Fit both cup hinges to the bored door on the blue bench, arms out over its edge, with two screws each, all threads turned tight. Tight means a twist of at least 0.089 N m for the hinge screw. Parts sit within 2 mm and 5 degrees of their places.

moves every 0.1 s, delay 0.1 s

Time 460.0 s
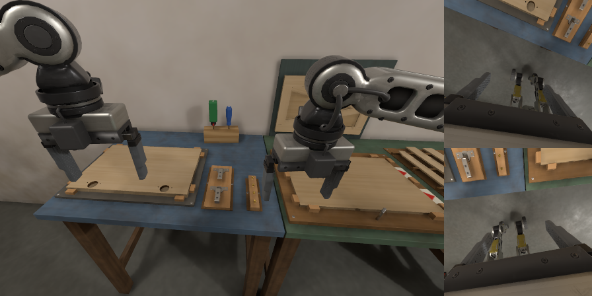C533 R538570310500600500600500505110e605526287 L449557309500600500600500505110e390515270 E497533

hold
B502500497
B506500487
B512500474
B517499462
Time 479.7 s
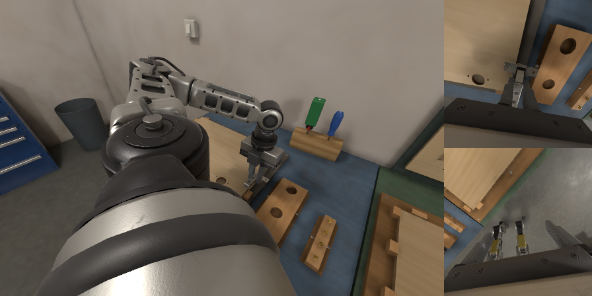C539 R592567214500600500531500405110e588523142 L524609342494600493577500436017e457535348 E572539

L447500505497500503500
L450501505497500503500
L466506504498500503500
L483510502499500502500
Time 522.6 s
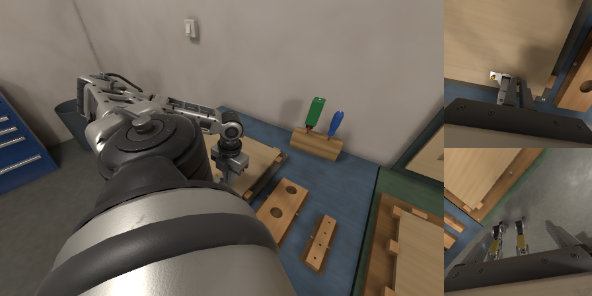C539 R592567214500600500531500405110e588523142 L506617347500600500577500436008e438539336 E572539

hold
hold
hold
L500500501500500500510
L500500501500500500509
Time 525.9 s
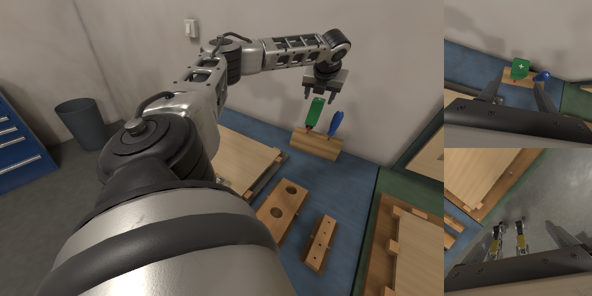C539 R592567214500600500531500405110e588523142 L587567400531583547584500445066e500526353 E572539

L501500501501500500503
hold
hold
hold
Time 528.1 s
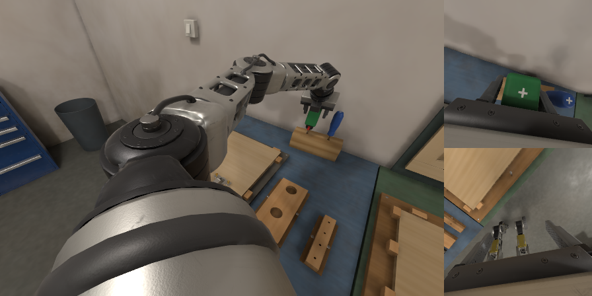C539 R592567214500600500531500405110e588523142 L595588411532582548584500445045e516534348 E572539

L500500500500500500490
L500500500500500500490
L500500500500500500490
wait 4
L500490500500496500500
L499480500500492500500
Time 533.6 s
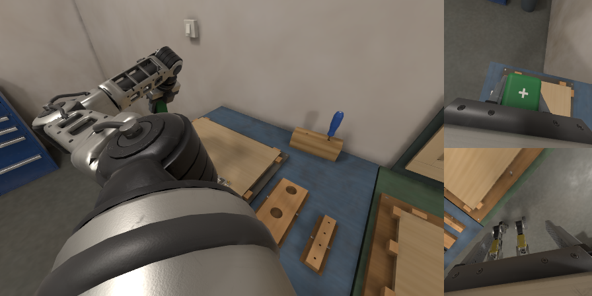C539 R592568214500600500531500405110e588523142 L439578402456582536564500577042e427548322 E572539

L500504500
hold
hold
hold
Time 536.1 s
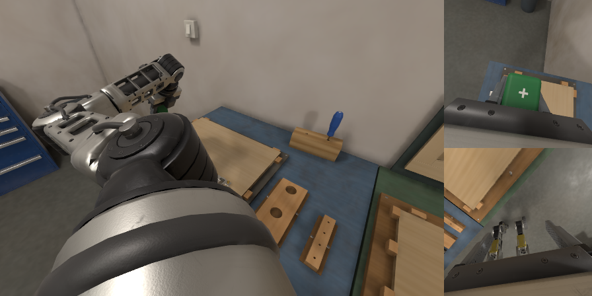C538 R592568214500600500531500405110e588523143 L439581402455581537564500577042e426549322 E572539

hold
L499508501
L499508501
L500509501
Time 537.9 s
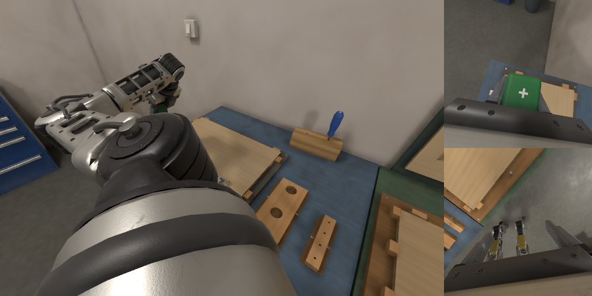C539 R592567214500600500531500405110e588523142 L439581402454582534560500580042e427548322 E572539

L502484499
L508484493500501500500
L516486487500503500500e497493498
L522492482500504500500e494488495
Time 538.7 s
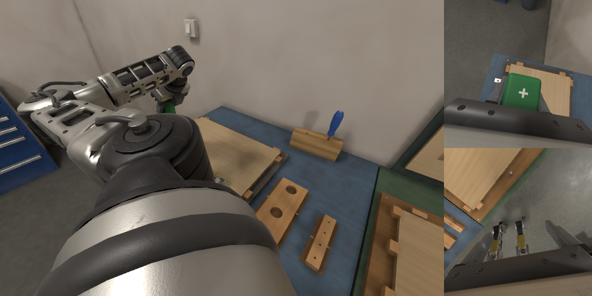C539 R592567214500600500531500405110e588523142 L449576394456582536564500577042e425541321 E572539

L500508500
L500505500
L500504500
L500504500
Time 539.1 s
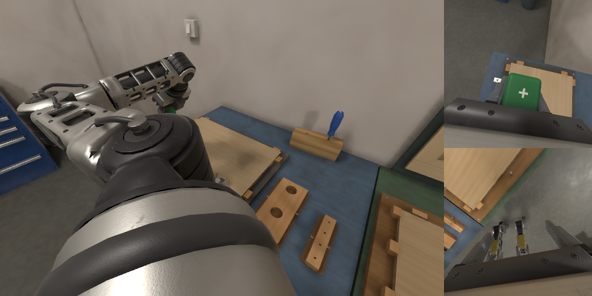C539 R592567214500600500531500405110e588523143 L449579394456582537564500577042e425542321 E572539

hold
hold
L500504500
L500506500
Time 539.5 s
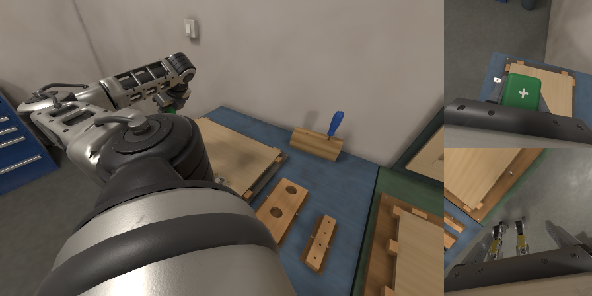C539 R592567214500600500531500405110e588523143 L449579394456582537564500577042e425542321 E572539

L500507500
L500508500
hold
L500508501
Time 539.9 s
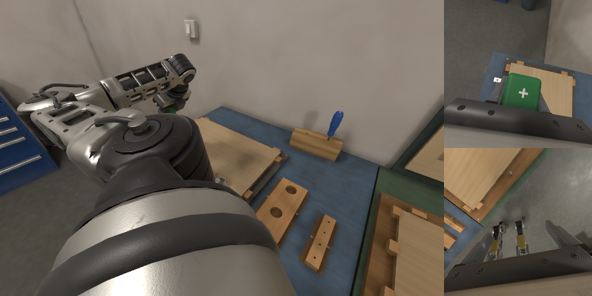C538 R592567214500600500531500405110e588523143 L449580394456582537564500577042e425542321 E572539

L500509501
hold
hold
hold
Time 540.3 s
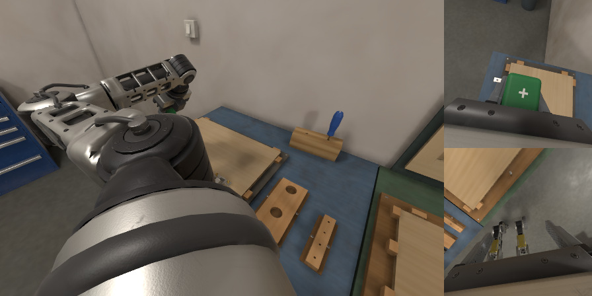C538 R592567214500600500531500405110e588523143 L449580394455582537564500577042e425542321 E572539

hold
L500508501
hold
L500508500
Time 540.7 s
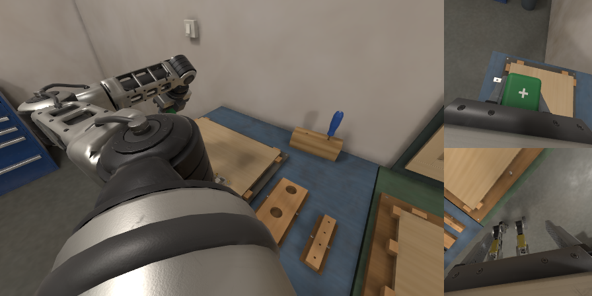C539 R592567214500600500531500405110e588523143 L449580394455582537564500577042e425542321 E572539

hold
L500508500
L500508501
hold
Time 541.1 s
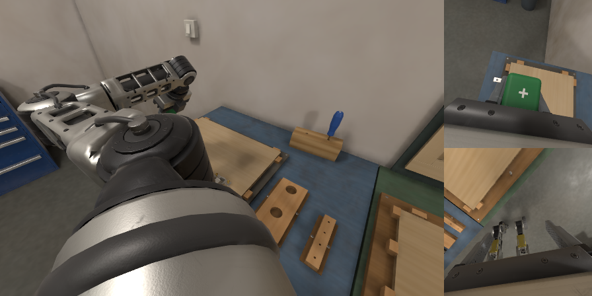C539 R592567214500600500531500405110e588523143 L449581394455581537564500577042e425542321 E572539

L499508501
hold
L500507500
L500508500
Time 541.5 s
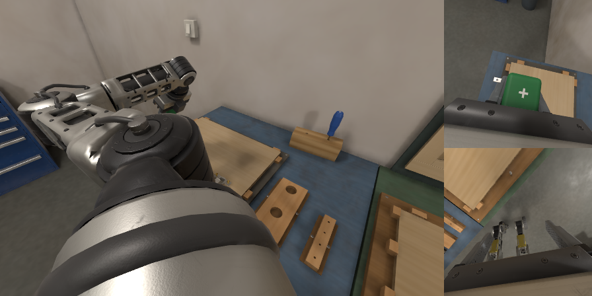C539 R592567214500600500531500405110e588523143 L449581394455582537563500578042e425542321 E572539

hold
hold
hold
hold
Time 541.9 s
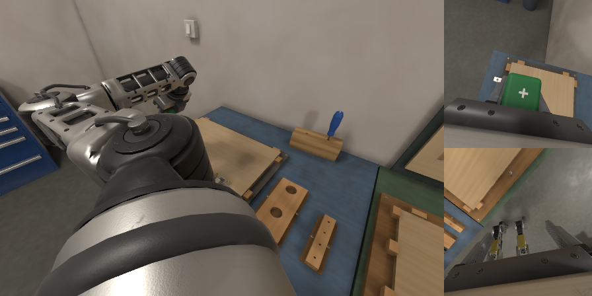C538 R592567214500600500531500405110e588523143 L449581394455582536562499579042e425542321 E572539

L501509501
hold
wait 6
L500506501498499499500
L500503501499497499500
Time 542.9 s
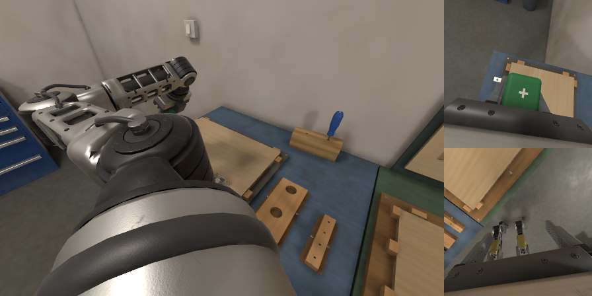C538 R592567214500600500531500405110e588523143 L449581394455581536562499578042e425542322 E572539

L500499500499497499500
L500495500
L500487500
L502479498e500488502
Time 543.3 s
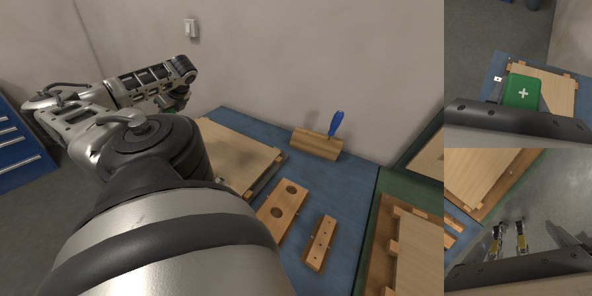C539 R592567214500600500531500405110e588523142 L449581393454582534560500580042e426542322 E572539

L512478490500501500500e500481502
L524482481e500475503
L534489472500501500500e503471504
L540496466500501500500e507473508
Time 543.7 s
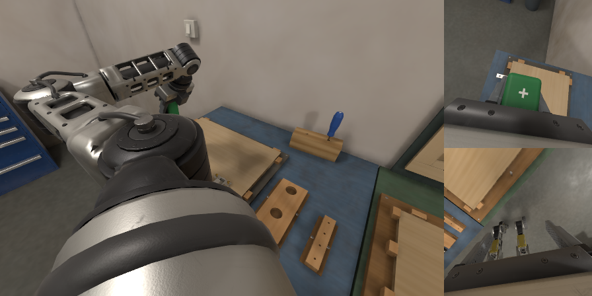C539 R592568214500600500531500405110e588523142 L456573388455582535560500580042e426532323 E572539

L542498465500501500500e511470511
L543500465500501500500e515473515
L543500464500501500500e522474519
L543500464499502500500e527478522
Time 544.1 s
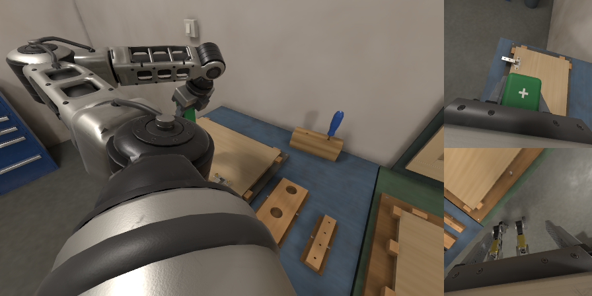C539 R592567214500600500531500405110e588523142 L471572375455582536562500579042e430523327 E572539

L541500466e529483523
L537500469500501500500e531489523
L527503477e525493518
L517505486e517496512
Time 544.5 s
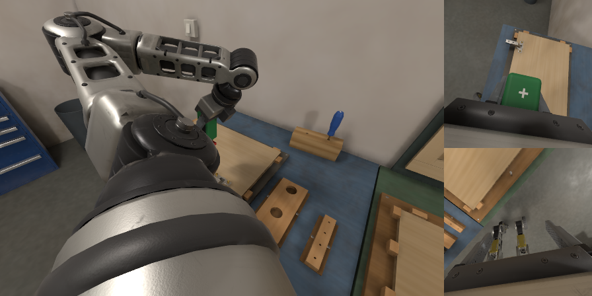C539 R592567214500600500531500405110e588523142 L488572361456582536564500577042e442516337 E572539

L508504494e507496505
Le502498501
hold
hold
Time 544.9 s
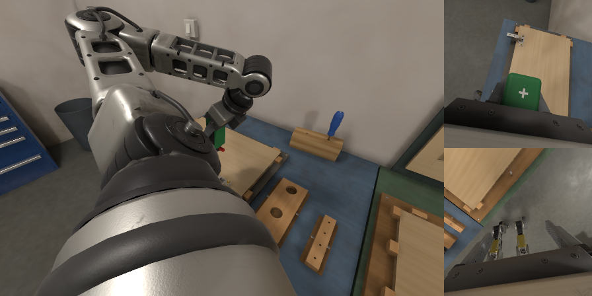C539 R592567214500600500531500405110e588523142 L493573357456582536564500577042e446514340 E572539

hold
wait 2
L500502500
L500505501500500499500e501495499
L500508501e502493499
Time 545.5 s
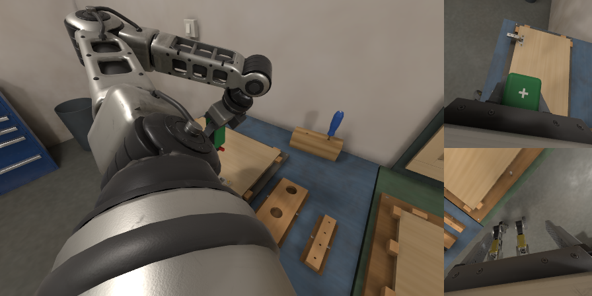C539 R592567214500600500531500405110e588523142 L493574358456582536564500577042e446514340 E572539

L500509500e503494500
L500508499
L500506499
L501505499
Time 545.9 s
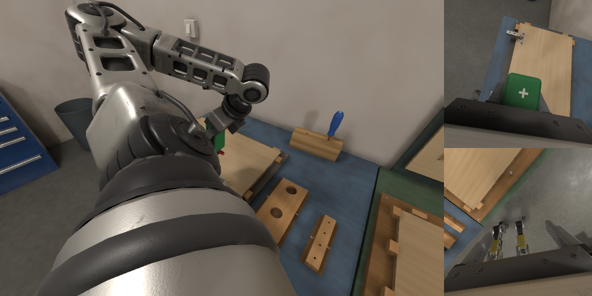C539 R592568214500600500531500405110e588523142 L493578358456582536564500577042e447512340 E572539

L501504500
L500502500
hold
hold
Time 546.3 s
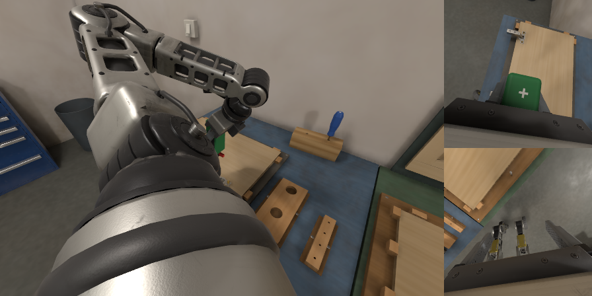C539 R592568214500600500531500405110e588523142 L493580358456582536564500577042e448513340 E572539

hold
L501502500
L501504500
L500505500
L500506501
L500507501
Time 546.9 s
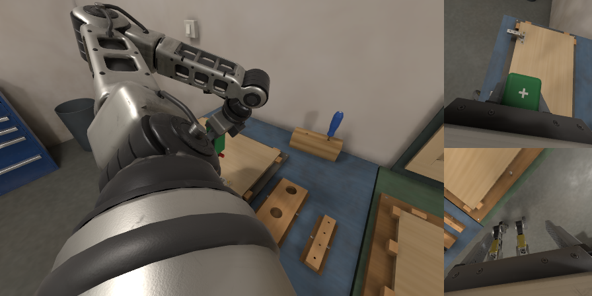C539 R592568214500600500531500405110e588523143 L493580358456582536563500577042e448513341 E572539

hold
hold
hold
L501507501
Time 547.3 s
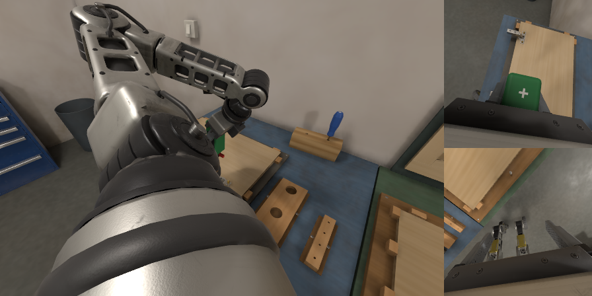C539 R592568214500600500531500405110e588523143 L493580358456582536563500577042e448513341 E572539

hold
hold
L500506501
L500506501
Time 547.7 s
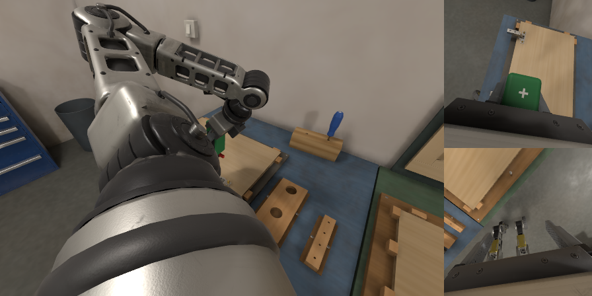C539 R592568214500600500531500405110e588523143 L493580358456582536563500577042e449513341 E572539

L500506501
hold
L500506501
L500506501
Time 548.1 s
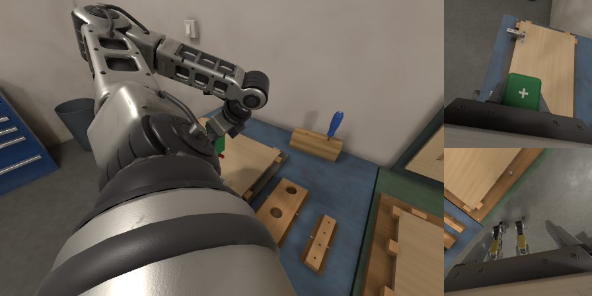C539 R592568214500600500531500405110e588523143 L493581358456582536563500577042e449513341 E572539

L501506501
L501506501
L500507501
hold
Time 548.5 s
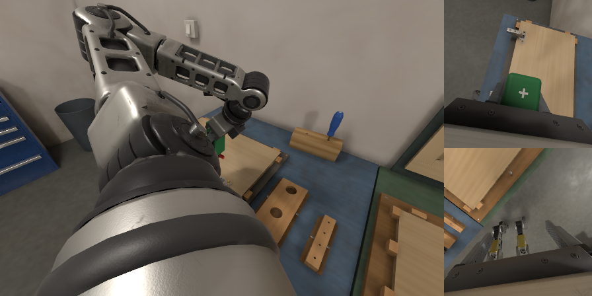C539 R592568214500600500531500405110e588523143 L493581358456582536563500577042e449513341 E572539

hold
L501506501
L501506501
L500506501
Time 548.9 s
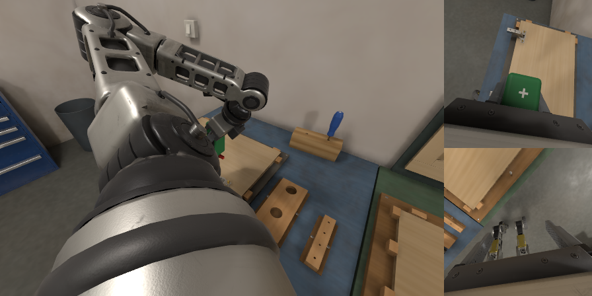C539 R592568214500600500531500405110e588523143 L493582358456582536563500577042e449513341 E572539

hold
L500507501
hold
L501507501
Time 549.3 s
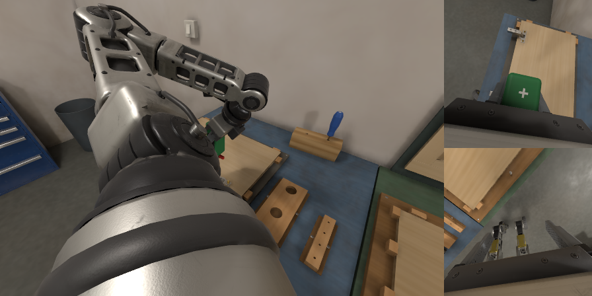C539 R592568214500600500531500405110e588523143 L493582358456582536563500578042e449513341 E572539

hold
hold
hold
hold
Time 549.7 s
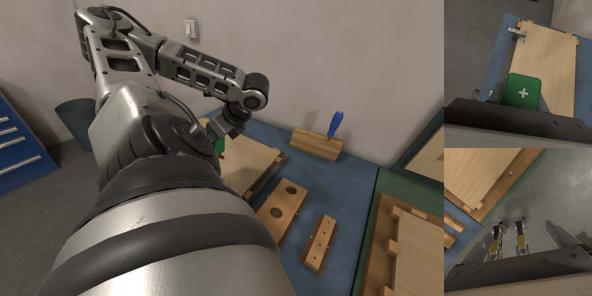C539 R592568214500600500531500405110e588523143 L493582358455582535562500579042e449513342 E572539

hold
L500504501500500500500
L500502500499497500500
L500498500
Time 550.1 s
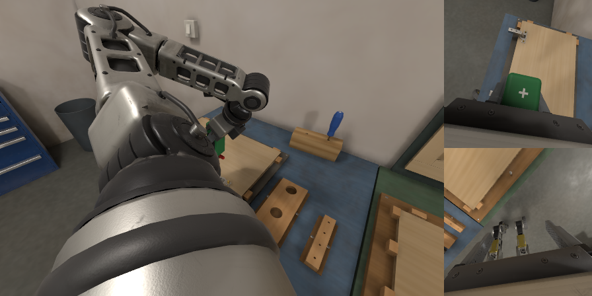C539 R592568214500600500531500405110e588523143 L493581358455582535561500579042e449513341 E572539

L500494500500499499500
L500488500
L501484498e498493496
L508484493500501500500e505494501
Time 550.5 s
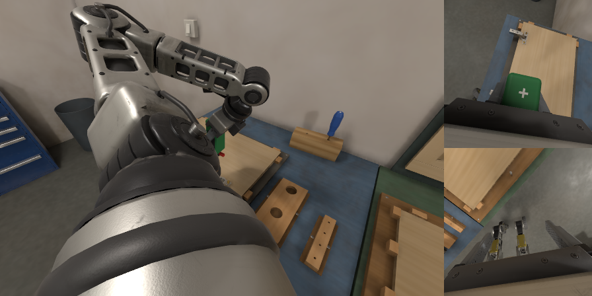C539 R592567214500600500531500405110e588523142 L493578358455583534560500580042e448513341 E572539

L515486488500502501500e513498507
L522492482500503501500e521505514
L524500480500503500500e525511516
L517508487500502500500e520508512
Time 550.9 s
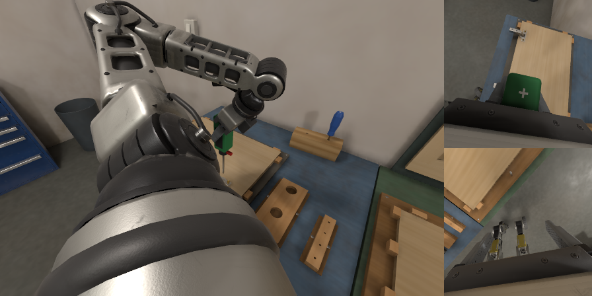C539 R592567214500600500531500405110e588523142 L500574352456582536563500578042e453512343 E572539

L507512494500501500500
L501510499
L500507500e502496500
L500506500e503494500
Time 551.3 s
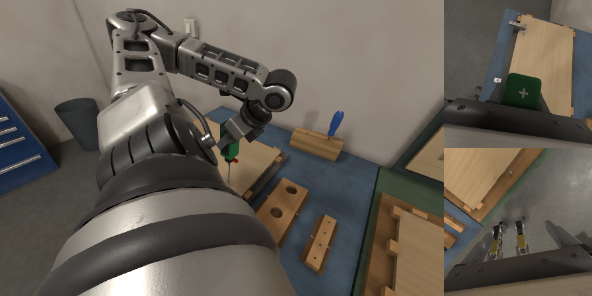C539 R592567214500600500531500405110e588523142 L503578349456582536564500577042e459515347 E572539

L500504500e502496500
L500502500e500498500
Le501498499
hold
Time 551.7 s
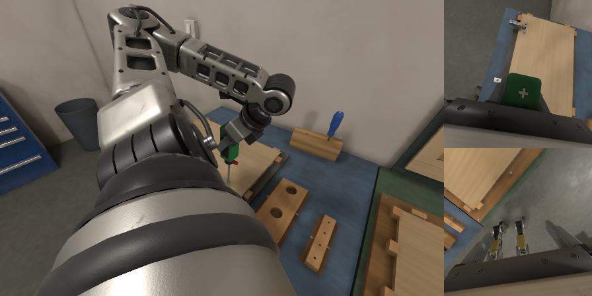C539 R592568214500600500531500405110e588523143 L503580349456582536564500577042e460514347 E572539

hold
hold
hold
L500502500
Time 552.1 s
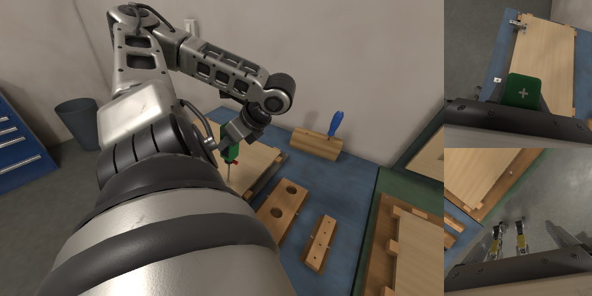C539 R592567214500600500531500405110e588523143 L503579349456582536564500577042e460513346 E572539

L500504500
L500505500
L500506500
hold
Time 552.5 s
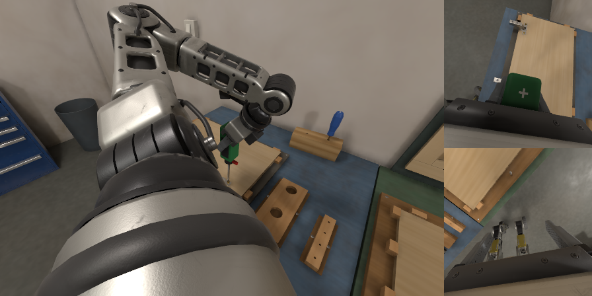C539 R592567214500600500531500405110e588523143 L503579350456582536564500577042e460513347 E572539

L500507501
hold
hold
hold
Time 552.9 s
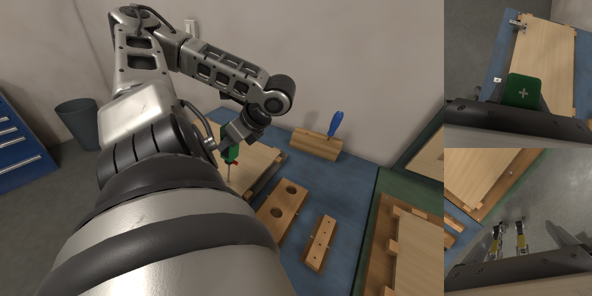C539 R592567214500600500531500405110e588523143 L503580350456582536564500577042e460513347 E572539

L500507501
hold
hold
L500507500
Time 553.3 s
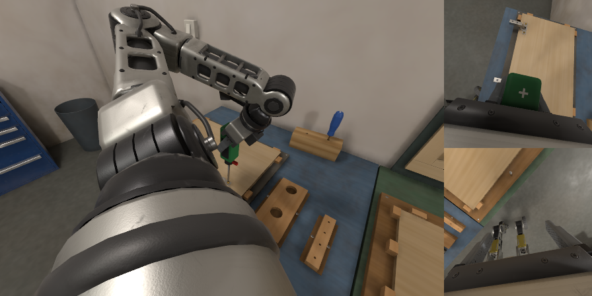C539 R592567214500600500531500405110e588523143 L503580350456582536564500577042e460513347 E572539

hold
hold
L500506501
L500506501
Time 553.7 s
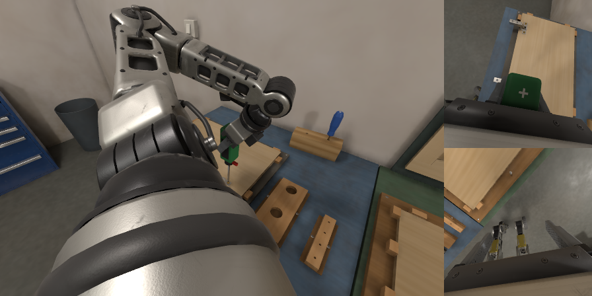C539 R592567214500600500531500405110e588523143 L503580349456582536564500577042e461514347 E572539

L500506501
L500507501
hold
hold
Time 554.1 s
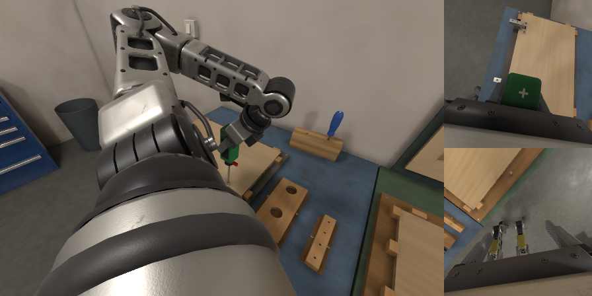C539 R592567214500600500531500405110e588523143 L503581350456582536564500577042e461514347 E572539

L500506500
L500506500
L500506500
hold
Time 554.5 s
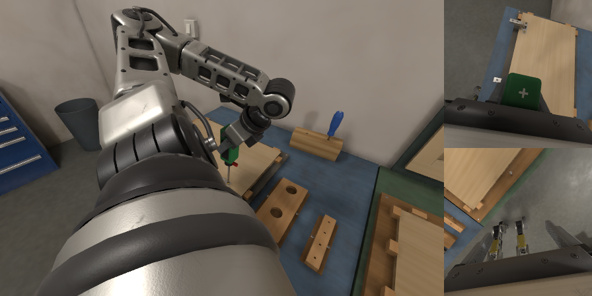C539 R592567214500600500531500405110e588523143 L503581350456582536563500578042e461514347 E572539

L500507501
hold
L500508501
hold
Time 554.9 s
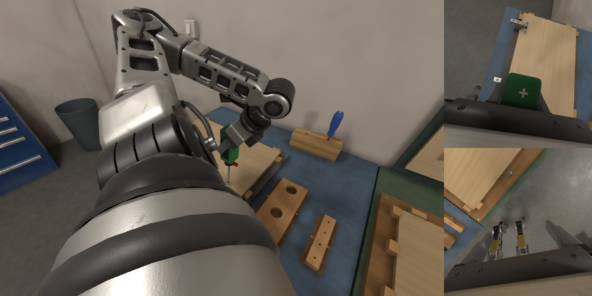C538 R592567214500600500531500405110e588523143 L503581350455582536562500578042e461514348 E572539

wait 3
L500507501
hold
hold
L500504500500499499500
L500501500500497499500
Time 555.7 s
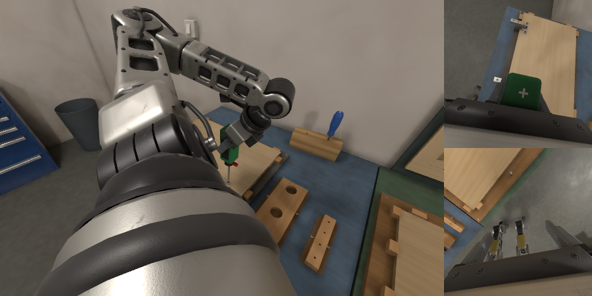C539 R592567214500600500531500405110e588523143 L503581350455582536562500578042e461514348 E572539

L500498500
L500494500500499500500e500491498
L500486500500499500500e500483495
L502479501500500500500e500478493
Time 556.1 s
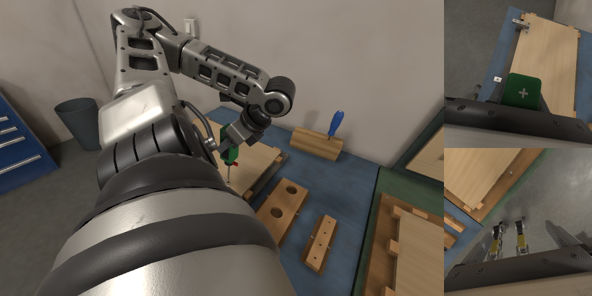C539 R592567214500600500531500405110e588523142 L503580349455582534560500580042e461513347 E572539

L509477507500505500500e504476492
L518479513500510500500e509476493
L526485518500515500500e515478495
L531492521500518500500e516487500
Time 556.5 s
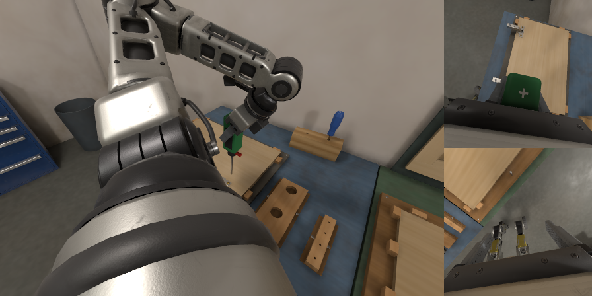C539 R592567214500600500531500405110e588523142 L506572352457582537565500576042e463503344 E572539

L533495523500519500500e516497504
L533496523500518499500e513503505
L533496523500518499500e512503504
L533496522501519499500
